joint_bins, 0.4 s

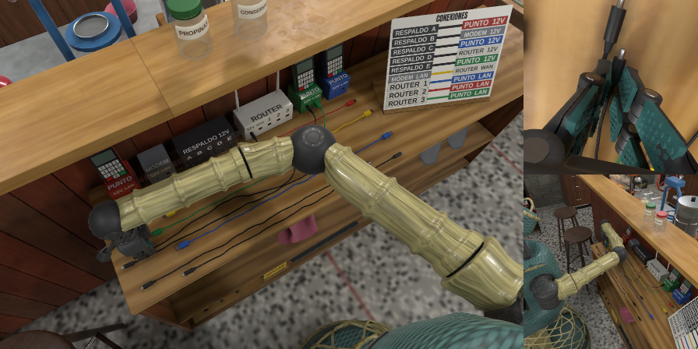R joints 90 -5 86 72 -89 -86 -5, 729 316 22, 0 0 -100, 99 -14 0, 11. Torso joints 523. Base. Camera 293 189 958, 40 -26 -88, -59 -81 -3

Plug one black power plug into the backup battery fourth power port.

129 128 128 128 129 128 128 1 128 128 128 128
